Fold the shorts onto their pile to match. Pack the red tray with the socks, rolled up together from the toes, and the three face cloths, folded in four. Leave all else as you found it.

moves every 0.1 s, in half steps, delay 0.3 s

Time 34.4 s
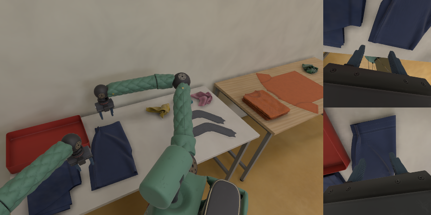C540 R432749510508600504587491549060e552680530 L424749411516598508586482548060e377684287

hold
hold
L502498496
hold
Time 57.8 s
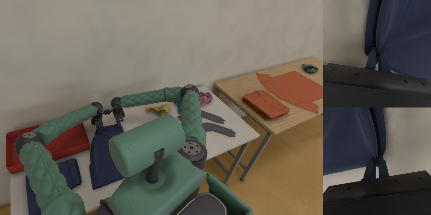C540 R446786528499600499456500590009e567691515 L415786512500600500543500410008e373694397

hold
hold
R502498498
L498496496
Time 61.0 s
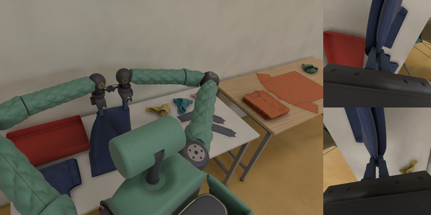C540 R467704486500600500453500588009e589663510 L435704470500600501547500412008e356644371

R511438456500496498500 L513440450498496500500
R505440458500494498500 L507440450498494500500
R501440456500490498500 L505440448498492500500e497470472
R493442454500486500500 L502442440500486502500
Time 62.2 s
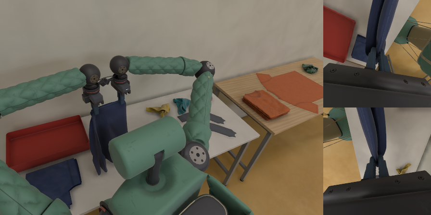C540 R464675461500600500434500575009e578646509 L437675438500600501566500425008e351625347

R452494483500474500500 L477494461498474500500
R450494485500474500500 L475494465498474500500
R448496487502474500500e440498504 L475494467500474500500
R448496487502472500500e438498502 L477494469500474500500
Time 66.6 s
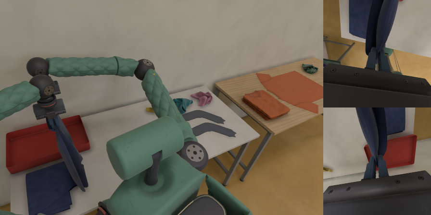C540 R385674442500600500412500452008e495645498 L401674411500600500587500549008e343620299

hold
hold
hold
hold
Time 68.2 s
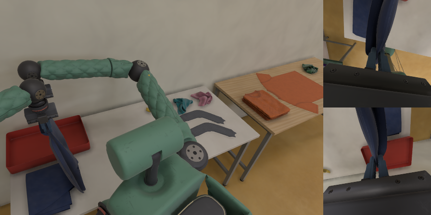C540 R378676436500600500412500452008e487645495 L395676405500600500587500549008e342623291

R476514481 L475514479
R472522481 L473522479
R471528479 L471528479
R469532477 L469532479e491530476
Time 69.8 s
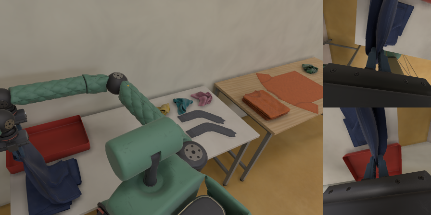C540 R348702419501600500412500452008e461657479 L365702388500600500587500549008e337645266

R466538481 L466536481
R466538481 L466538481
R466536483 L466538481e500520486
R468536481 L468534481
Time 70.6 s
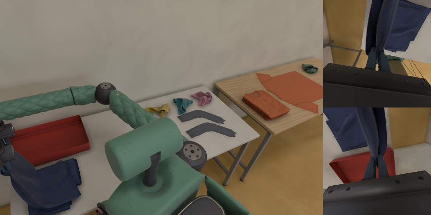C540 R333719411501600500412500452008e448666467 L350719380500600500587500549008e338655255

R496506496
hold
hold
hold
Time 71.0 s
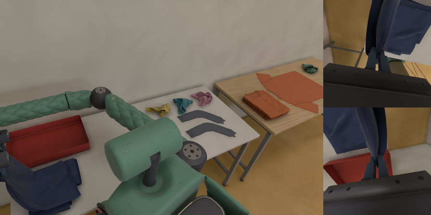C540 R327725408501600500412500452008e443669462 L344725377500600501587500549008e338659251

hold
L500498498
R500496500
R502496500
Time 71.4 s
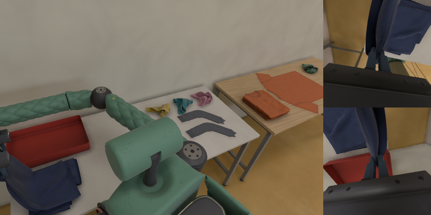C540 R328725408500600500412500452008e443669462 L345725377500600500587500549008e338659251

hold
hold
hold
hold
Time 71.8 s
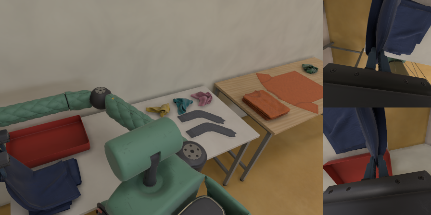C540 R327725408500600500412500452008e443669462 L344725377500600500587500549008e338659251

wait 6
R510514504500498502500 L510514504498500502500
R516530510498498504500 L516530510496500504500
R522538517496500506500 L524536515496500506500
R526530519496500508500 L526530517496500508500
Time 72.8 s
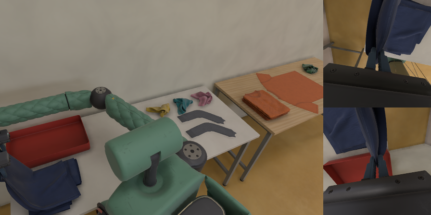C540 R327725408500600500412500452008e443669462 L344725377500600500587500549008e338659251

R534524517496500508500e525524531 L534526519496500508500
R539518521496500510500 L539518521496500508500e487492550
R545514523496500510500 L545514523496500510500e487486558
R549514527496500510500 L549514525496500512500e486486568
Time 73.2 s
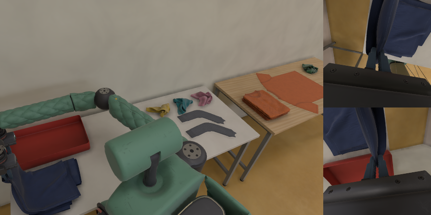C540 R331733411497600497413496451008e448675468 L348733380496600498587504549008e336660257

R551516529494498510500 L551516527494500512500e486488576
R549518529494500510500 L549516527494500510500
R549522527494500510500 L549520527494500510500
R547522525494500512500 L547524525494500510500
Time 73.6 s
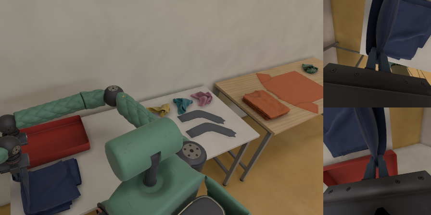C540 R340737415490599494413488452008e458677479 L356737385489599494587512548008e334657268

R545526525494500512500 L547526525494500510500
R547530525494500510500 L547528525494498510500e494500588
R545530525494500510500 L545530525496498510500e498500588
R543532523494500510500 L543532523496500510500
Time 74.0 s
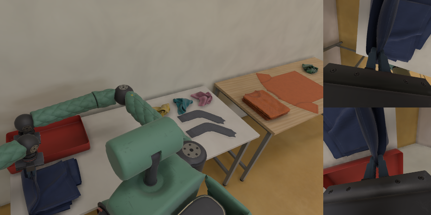C540 R349742421482598490415480452008e469682489 L366742390482598490586521547008e332655283

R541532521494500512500 L541532521494500510500
R540532519494500512500 L540532519494500512500
R537534521494500510500e549536523 L538534519494500512500
R536534519494500510500 L538534519494500510500
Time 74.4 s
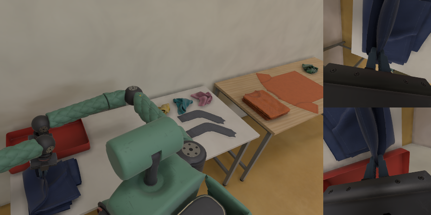C540 R358749426475596486416471453008e482689497 L375749396475596486583529547008e331654300

R536536519494500512500 L536536519494500510500
R534538517494500512500 L534538517494500512500
R534538517494500510500 L532538517494500512500e512520580
R532538515496500510500 L532538515494500510500e514520576
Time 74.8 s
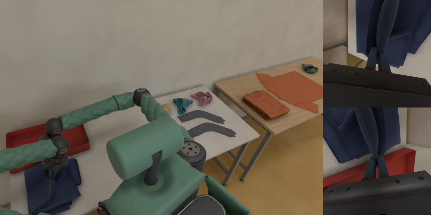C540 R366756431468593482419463455008e493696502 L382757400468593482581537546008e332656316

R528538515496500512500 L530536515496500510500e516526572
R526538513494500512500 L528536513496500510500e516528568
R524534511494500510500 L524534511494500510500
R522534511496500510500 L522534511494502510500
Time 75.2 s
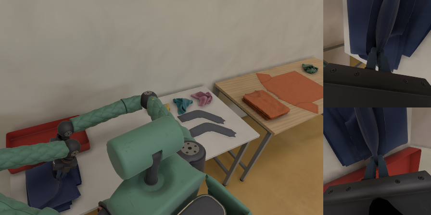C540 R372765434461589478422455457008e504704506 L389765403461589478578545544008e335659332

R522536511496500510500 L522536509496500510500
R520534509496500508500 L520534509496500508500
R518530506496500508500 L518532508496500508500
R514528506496500508500 L514530506496500508500
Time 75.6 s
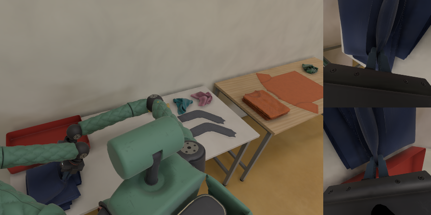C540 R377773437454585475426448458008e513711508 L393773406454585474574553541007e338664346

R510520504 L510518502
hold
hold
hold
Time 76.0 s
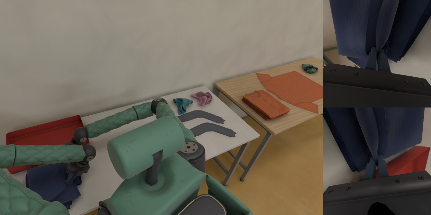C540 R380780439450582472429442460008e521717508 L397780408449581472571558540007e342670355

hold
R502500500500502500504 L500500498500500500505
hold
R500498498500500500500 L502498498
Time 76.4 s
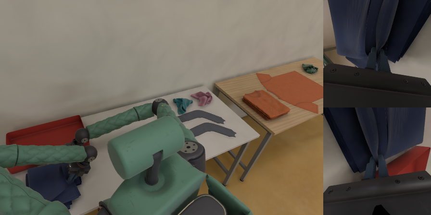C540 R381781439449581471429441460008e521718508 L397781408449581472571559540007e342671356

hold
R500496496500500500512 L500496498500500500512
R502496498
R502496498500500500512 L500496498500500500512
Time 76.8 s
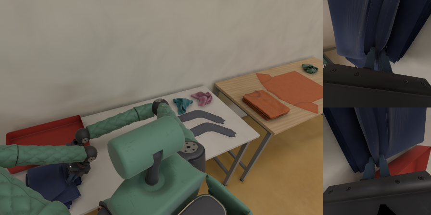C540 R381781439449581471429441461013e522718508 L397781408449581471571559540012e342671356

hold
R502496498 L504496500
R514494504 L514496506e508504516
R526494513 L526496513e513504528
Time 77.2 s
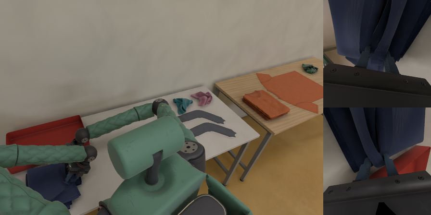C540 R381781439449581471429441461037e522718508 L397781408449581471571559539036e342670356

R534494517 L534494517e515506532
R534494517 L536494517e513508530
R536492517502500498500 L536490517502500498500e513506526
R536486517502500496500 L536486517502500496500
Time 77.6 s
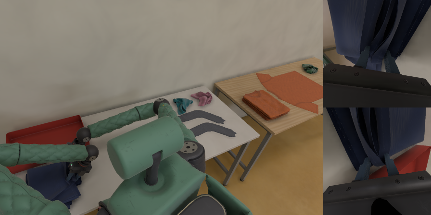C540 R383780440449581471429441461037e525717509 L400781410449581471571559539036e344670359

R536484517502500496500 L536484519502500496500
R534478515504500494504 L534480517504500494504
R524466509506500488500e494464508 L524466509506500490500
R512448498508500484509 L512448498508500484509
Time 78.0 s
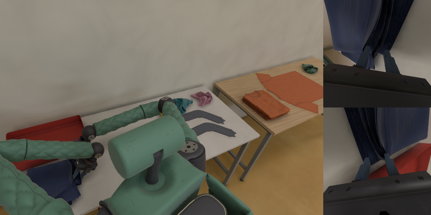C540 R390779445450582472429442460037e532715511 L407779414450582472571558540036e347671365

R504438492511500480500 L504440492511500480500
R504438492513500480505 L504440492513500480505
R504436494513498480500 L506438494513500480500e475478441
R504436494513498480500 L506438494511500480500e476478439
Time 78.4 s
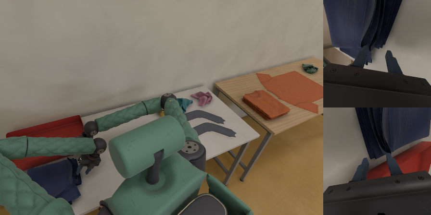C540 R396773447456586475425449458046e533708513 L412773416455586475575551542045e346668363

R496432490511500478500 L496434490511500480500e472484425
R484430482513500478500 L484430484513498478500e466482403
R477428475513500478500 L477428477513500478500
R475426475513500478500 L477428475513500480500
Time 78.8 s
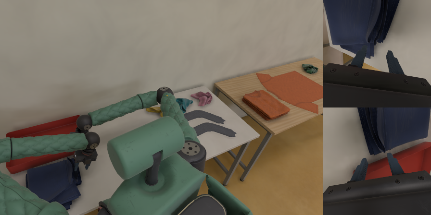C540 R397760446468593482419464454051e526696513 L413760415468593483582536545050e341663350

R477424477513500478500 L477426475511500480500
R479426477513500478500e421436470 L479426477511500478500
R479426479511500478500e425438468 L481426479511500478500e485496402
R480428481511500480500e431446466 L482430482511500480500e488498412
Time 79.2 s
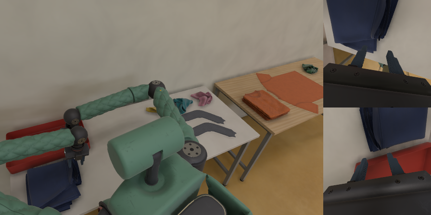C540 R392746442483598490414481452051e511684510 L409746412483598491586519548050e334658330

R490454488 L490456490506500488500e495498452
R500484496504500496500 Le496508486
L504496504500500500500
R504498504500500500500
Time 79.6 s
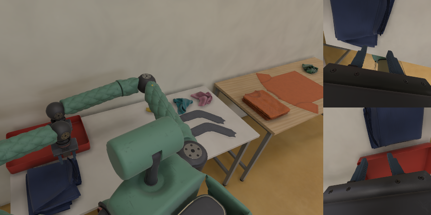C540 R387730438498600499413498451051e496670504 L404730407498600499587502549050e331656308

R500504500500500500491 L500504498500500500491
R486538492 L486538494
R472576485500500500483 L472576491500500500483
R464600485 L462600491e492560490
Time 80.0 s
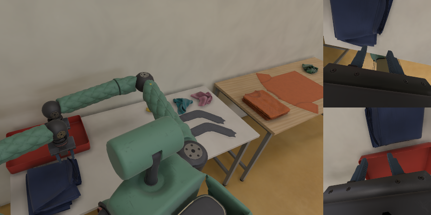C540 R387729438500600500413500451051e495668503 L404729407500600500587500549050e331656306

R464600487500500502491e456560483 L462600493500500500491e492554486
R468598489500500502500e460558481 L464598491e494552488
R470596487500500502492e461558477 L466596491500500502492e494556488
R468596487 L466596491e496552492
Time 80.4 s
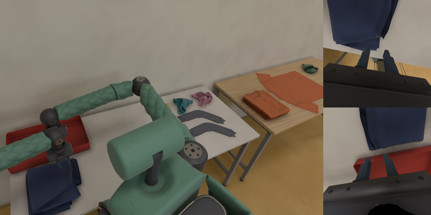C540 R382742436501600500413501451034e489676501 L398742406501600500587499549033e329664303

R470596487 L466594493
R484578494 L482578498
R502558502 L500560504
R512548508 L512550508
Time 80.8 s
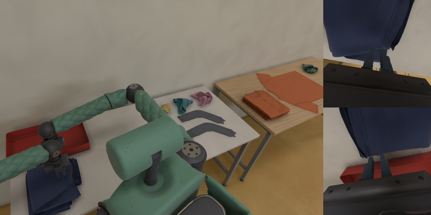C540 R374764433501600500413501451017e481687497 L390764404500600500587500549016e328674300

R514542510 L516542510
R520530511 L520530511e501518530
R524512513 L524512513
R528504515 L528504515
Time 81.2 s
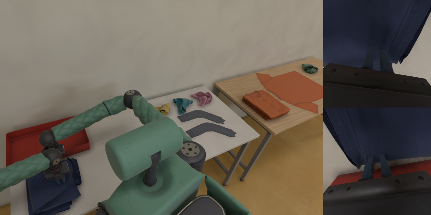C540 R372778433500600500413500451017e480695495 L388778405500600500587500549016e328682302

R530504515 L530504515
R530502515 L530504515
R530504515500500500497 L530506515
R530506515500500500509e516504508 L530506515
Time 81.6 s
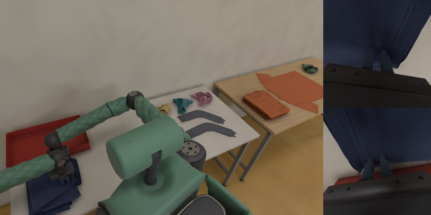C540 R377783436500600500413500451017e483698497 L392783407500600500587500549016e329684308

R530506515 L532508517502500500497
R526508513500500498500 L528514515502500500509
R520512511 L524518511
R518514510 L522522509e503516522
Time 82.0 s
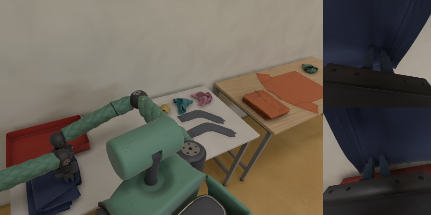C540 R382784439499600500413500451014e489698500 L397784410500600500587501549017e329686313

R520516511 L522526509500500496500
R518516508 L518526506
R512516506 L514526504
hold
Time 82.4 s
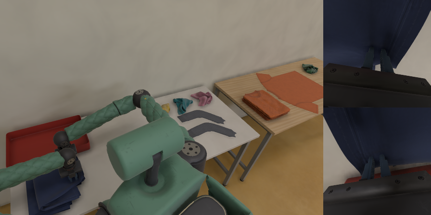C540 R386784441500600500413500451015e492698502 L401784412498600500587502549017e330687319

hold
hold
hold
hold
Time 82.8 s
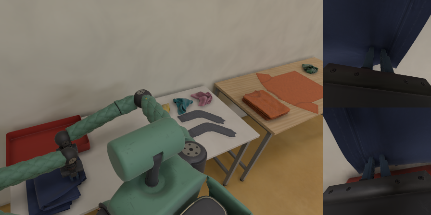C540 R387784441500600500413500451015e493698502 L402784413498600499587502549017e331687321

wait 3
R506484502 L508490500
R504452502500500500508 L508456498502500494506
R502422500e496460502 L506426498e493468478
R500406494500500500516e494470500 L504408492502500498516e497450478
R500406492e492456500 L504406488e497452480
